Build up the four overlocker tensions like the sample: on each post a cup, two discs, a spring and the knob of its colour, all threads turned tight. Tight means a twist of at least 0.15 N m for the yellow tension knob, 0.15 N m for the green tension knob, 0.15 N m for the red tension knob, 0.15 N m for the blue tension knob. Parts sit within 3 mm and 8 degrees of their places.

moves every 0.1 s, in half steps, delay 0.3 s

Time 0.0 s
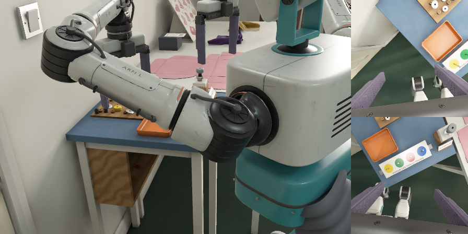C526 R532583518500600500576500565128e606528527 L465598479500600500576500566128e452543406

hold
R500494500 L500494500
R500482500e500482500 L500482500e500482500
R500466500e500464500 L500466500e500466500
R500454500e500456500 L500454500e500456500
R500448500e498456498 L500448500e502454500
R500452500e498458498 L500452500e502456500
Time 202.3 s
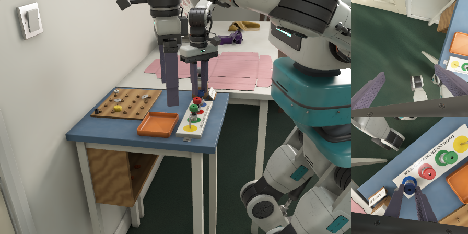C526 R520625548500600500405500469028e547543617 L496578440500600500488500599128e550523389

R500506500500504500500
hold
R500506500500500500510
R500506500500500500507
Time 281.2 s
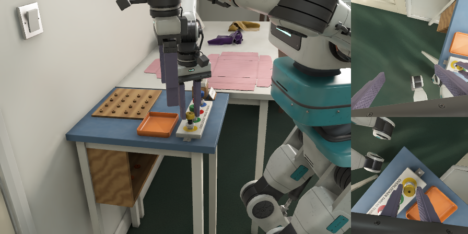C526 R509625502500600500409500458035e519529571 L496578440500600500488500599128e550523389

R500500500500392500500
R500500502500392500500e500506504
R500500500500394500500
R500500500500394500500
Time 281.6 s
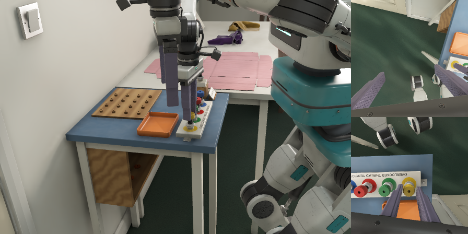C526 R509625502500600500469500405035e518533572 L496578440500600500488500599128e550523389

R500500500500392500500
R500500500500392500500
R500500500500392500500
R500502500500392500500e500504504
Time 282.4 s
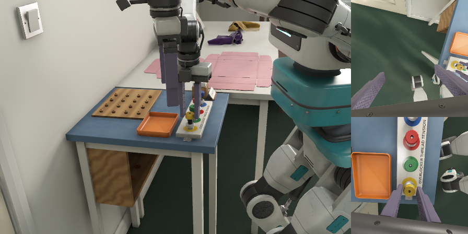C526 R509625502500600500597500476035e518537574 L496578440500600500488500599128e550523389

R500500500500394500500e500504502
R500500500500394500500
R500500500502392500500
R500502500502392500500
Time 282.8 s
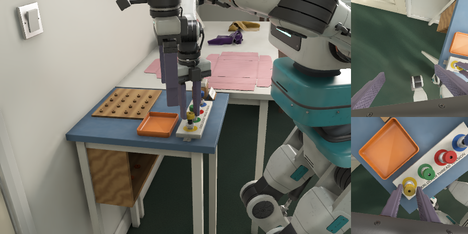C526 R509625502500600500584500555035e517540575 L496578440500600500488500599128e550523389

R498500500500392500500
R500500502500392500500e500502502
R500500500500394500500
R500500500500394500500
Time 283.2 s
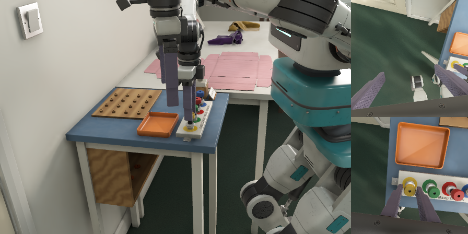C526 R509625502500600500507500600035e517542575 L496578440500600500488500599128e550523389

R500500500500392500500
R500500500500392500500e500502500
R500500500502400500500
R500500500502438500500
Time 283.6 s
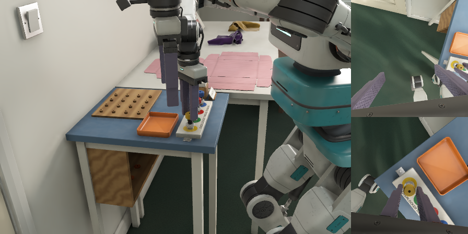C526 R509625502500600500439500580035e517543576 L496578440500600500488500599128e550523389

R500500500500478500500
hold
R500500500500502500486
hold
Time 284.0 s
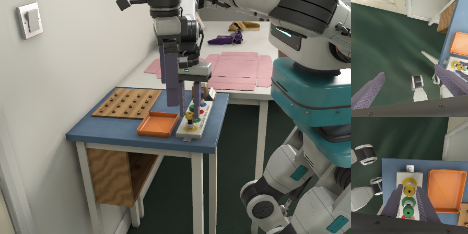C526 R509625502500600500405500533035e517544576 L496578440500600500488500599128e550523389

hold
hold
hold
R500500500500500500492
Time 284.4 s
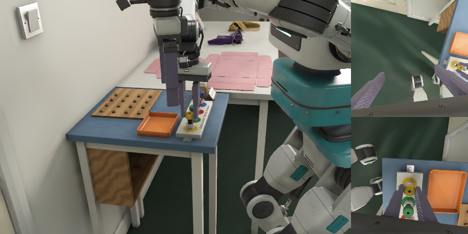C526 R509625502500600500406500533028e517544576 L496578440500600500488500599128e550523389

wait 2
R500500500500546500500
R500500500500590500500
R500500500500606500500e500494498
R500500500500608500500
R500500500500606500500
R500500500500606500500e502488500
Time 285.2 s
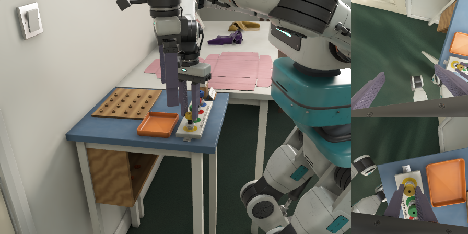C526 R509625502500600500422500562028e517544576 L496578440500600500488500599128e550523389

R500500500500608500500
R500500500500608500500
R500500500500608500500
R500500500500608500500
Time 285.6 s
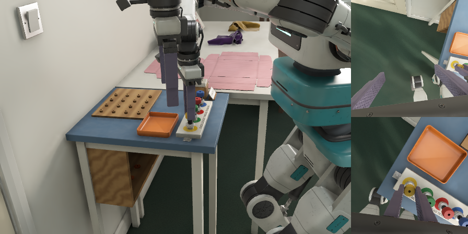C526 R509625502500600500492500600028e517542575 L496578440500600500488500599128e550523389

R500500500500606500500e502486500
R500500500500606500500
R500500500500608500500
R500500500500608500500
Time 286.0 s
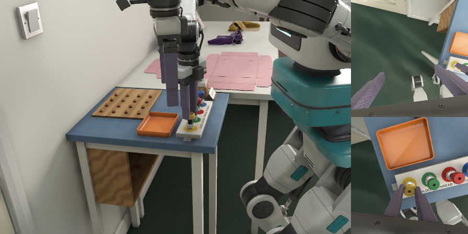C526 R509625502500600500575500566028e517540575 L496578440500600500488500599128e550523389

R500500500500608500500
R500500500500608500500e502486498
R500500500500608500500
R500500500500606500500
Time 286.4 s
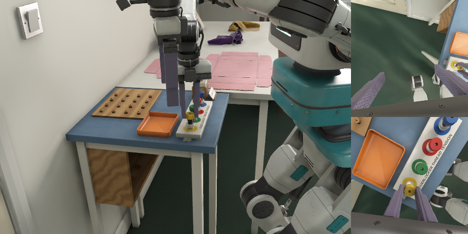C526 R509625502500600500600500500028e518539575 L496578440500600500488500599128e550523389

R500500500500606500500
R500500500500608500500
R500500500500608500500e502486494
R500500500500608500500
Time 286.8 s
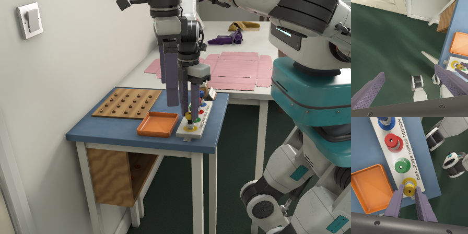C526 R509625502500600500561500421028e518536574 L496578440500600500488500599128e550523389

R500500500500608500500
R500500500500606500500
R500500500500606500500e504482496
R500500500500608500500
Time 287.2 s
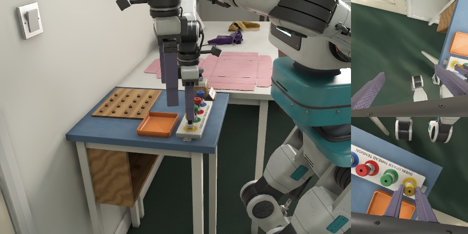C526 R509625502500600500493500400028e518534573 L496578440500600500488500599128e550523389

R500500500500608500500
R500500500500600500500
R500500500500562500500
hold
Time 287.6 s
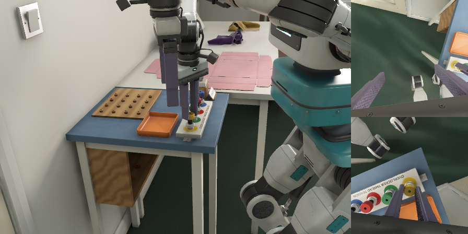C526 R509625502500600500422500437028e519531572 L496578440500600500488500599128e550523389

hold
R500500500500500500500
hold
R500500500500500500510
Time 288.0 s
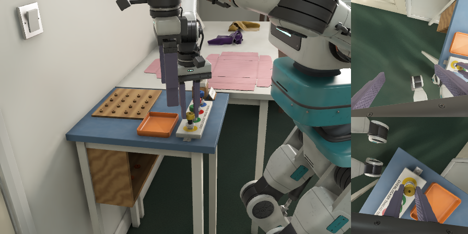C526 R509625502500600500402500480028e519530571 L496578440500600500488500599128e550523389

R500500500500500500507
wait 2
R500500500500492500500
R500500500500454500500
R500500500500414500500
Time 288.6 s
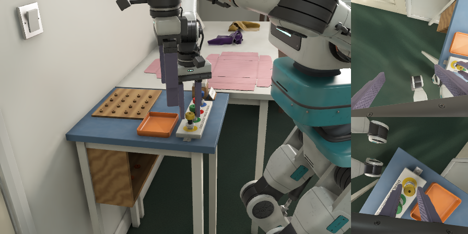C526 R509625502500600500402500480036e519530571 L496578440500600500488500599128e550523389

R500500500500396500500e498510506
R500502502500394500500
R500500500500392500500
R500500500500392500500
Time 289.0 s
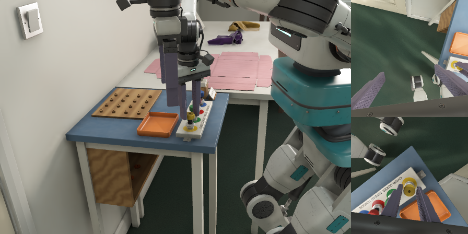C526 R509626502500600500426500432035e519532572 L496578440500600500488500599128e550523389

R500500500500394500500e498510502
R500500500500394500500
R500500500500392500500
R500500500500392500500
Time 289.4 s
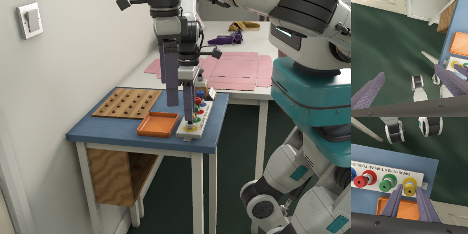C526 R509626502500600500489500401035e518534573 L496578440500600500488500599128e550523389

R500500500500392500500e500504504
R500500500500392500500
R500500500500394500500
R500500500500394500500
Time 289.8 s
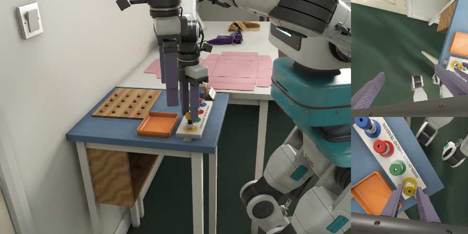C526 R509625502500600500566500425035e518537574 L496578440500600500488500599128e550523389

R500500500500392500500
R500500500500392500500e500502502
R500500500500392500500
R500500500500392500500
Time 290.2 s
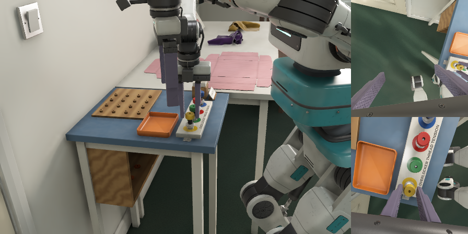C526 R509625502500600500600500497035e518539575 L496578440500600500488500599128e550523389

R500502500500394500500
R500500500502394500500
R500500500502392500500e498504496
R500500500500392500500
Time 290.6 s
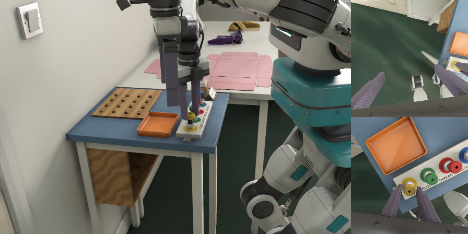C526 R509626502500600500570500571035e517540575 L496578440500600500488500599128e550523389

R500500500500394500500
R500500500500394500500
R500500500500392500500e500502498
R500500500500392500500
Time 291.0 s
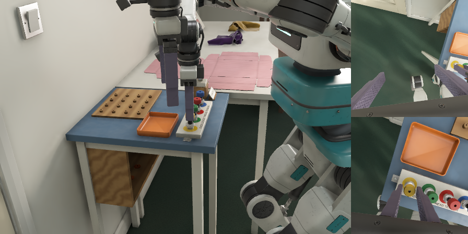C526 R509626502500600500496500600035e517542575 L496578440500600500488500599128e550523389

R500500500500392500500
R500500500500400500500
R500500500502438500500
hold
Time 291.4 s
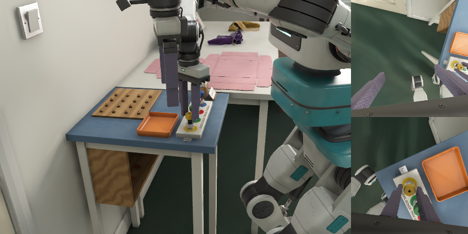C526 R509626502500600500424500565035e517543576 L496578440500600500488500599128e550523389

R500500500500498500500
R500500500498500500486
hold
hold
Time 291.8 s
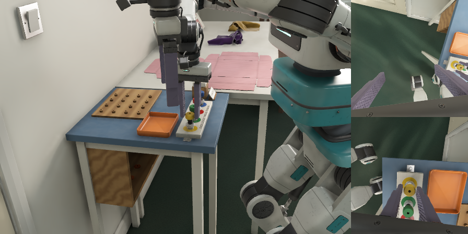C526 R509626502500600500405500532035e517544576 L496578440500600500488500599128e550523389

hold
hold
R500500500500500500492
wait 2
R500500500500546500500e500490494
R500500500500592500500
R500500500500606500500
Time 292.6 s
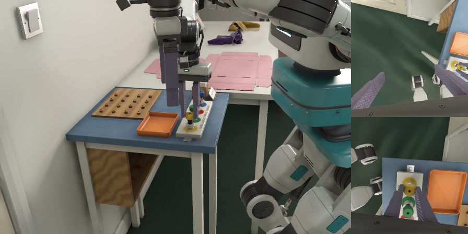C526 R509626502500600500405500532028e517545576 L496578440500600500488500599128e550523389

R500500500500608500500
R500500500500608500500
R500500500500608500500e500492494
R500500500500608500500
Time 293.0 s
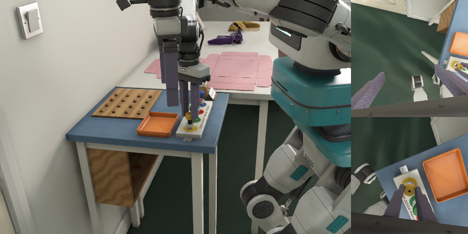C526 R509626502500600500444500583028e517543576 L496578440500600500488500599128e550523389

R500500500500608500500
R500500500500606500500e500492494
R500500500500606500500
R500500500500608500500
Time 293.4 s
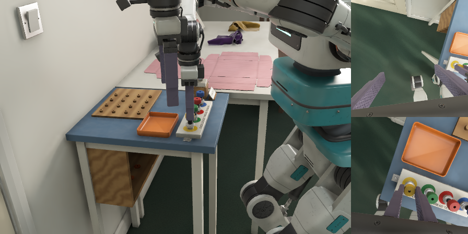C526 R509626502500600500513500599028e517542575 L496578440500600500488500599128e550523389

R500500500500608500500e502488500
R500500500500608500500
R500500502500608500500
R500500502500608500500
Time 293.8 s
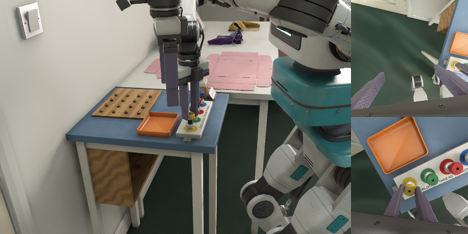C526 R509626502500600500581500558028e517541575 L496578440500600500488500599128e550523389

R500500502500608500500e502488498
R500500500500608500500
R500500500500608500500
R500500500500606500500
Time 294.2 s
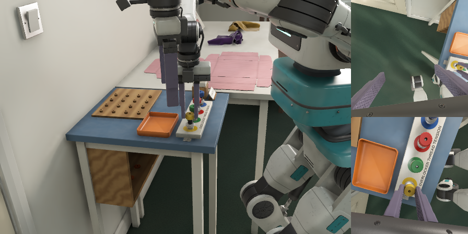C526 R509626502500600500598500480028e517539574 L496578440500600500488500599128e550523389

R500500500500606500500e502486498
R500500500500608500500
R500500500500608500500
R500500500500608500500
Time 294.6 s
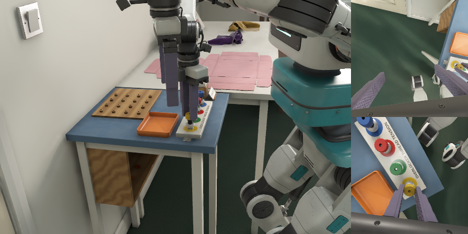C526 R509626502500600500552500415028e518537574 L496578440500600500488500599128e550523389

R500500500500608500500
R500500500500608500500e504482494
R500500500500608500500
R500500500500608500500
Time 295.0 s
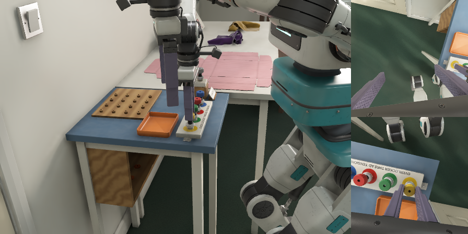C526 R509626502500600500472500404028e518534573 L496578440500600500488500599128e550523389

R500500500500600500500
R500500500500560500500
R500500500500520500500
hold
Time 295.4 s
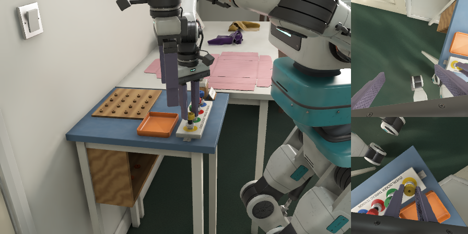C526 R509626502500600500411500455028e519531572 L496578440500600500488500599128e550523389

hold
R500500500500500500510
R500500500500500500507
hold
hold
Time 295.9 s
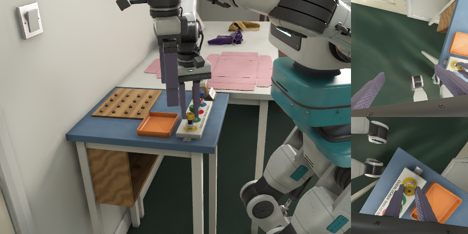C526 R509626502500600500402500481028e519530572 L496578440500600500488500599128e550523389

R500500500500492500500
R500500500500454500500
R500500500500414500500
R500500500500396500500e498508502
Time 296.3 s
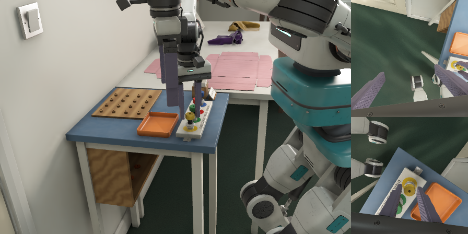C526 R509626502500600500402500480038e519530572 L496578440500600500488500599128e550523389

R500500500500394502500
R500500498500394502500
R500500500500392500500
R500500502500392500500
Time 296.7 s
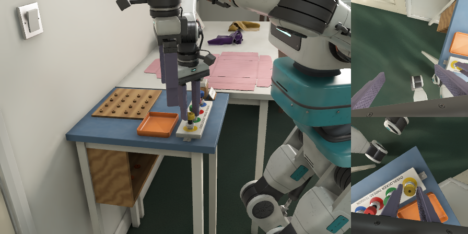C526 R509626503501600500426500433035e519532572 L496578440500600500488500599128e550523389

R500500500500394500500
R500502500500394500500e498510500
R498500500500392500500
R500500500500392500500
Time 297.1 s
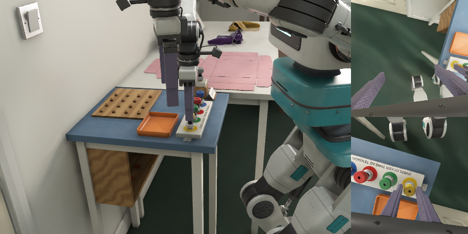C526 R509626502500600500499500400035e518535573 L496578440500600500488500599128e550523389

R500500500500392500500
R500500500500392500500e500504502
R500500500500394500500
R500500500500394500500
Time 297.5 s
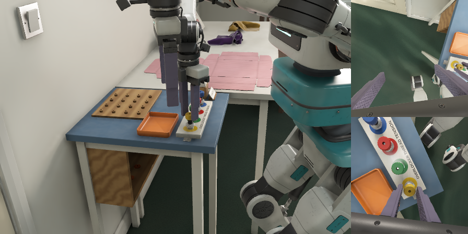C526 R509626502500600500573500431035e518538574 L496578440500600500488500599128e550523389

R500500500500392500500
R500500500500392500500
R500500500500392500500e500500502
R500500500500394500500
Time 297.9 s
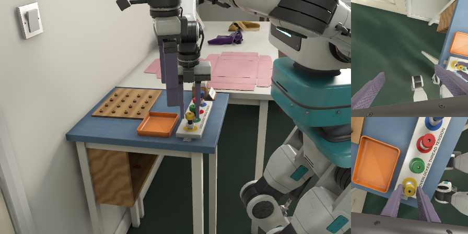C526 R509626502500600500600500506035e517539575 L496578440500600500488500599128e550523389

R500500500502394500500
R500500500502392500500
R500500500500392500500
R500500500500392500500
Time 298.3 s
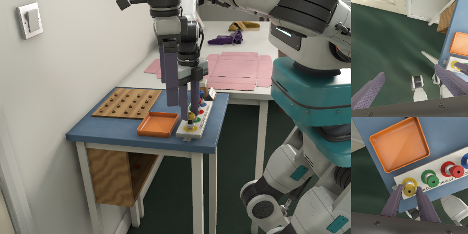C526 R509626502500600500563500577035e517541575 L496578440500600500488500599128e550523389

R500500500500392500500e500502500
R500500500500394500500
R500500500500394500500
R500500500500392500500
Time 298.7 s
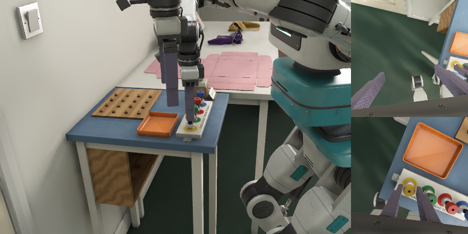C526 R509626502500600500486500599035e517543576 L496578440500600500488500599128e550523389

R500500500500400500500e500500500
R500500500500438500500
hold
hold
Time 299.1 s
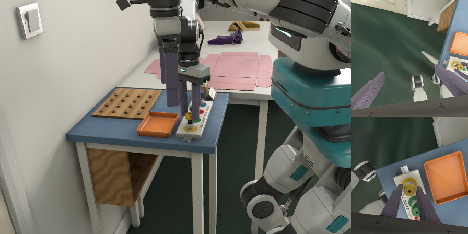C526 R509626502500600500418500557035e517544576 L496578440500600500488500599128e550523389

R500500500502500500486
hold
hold
hold
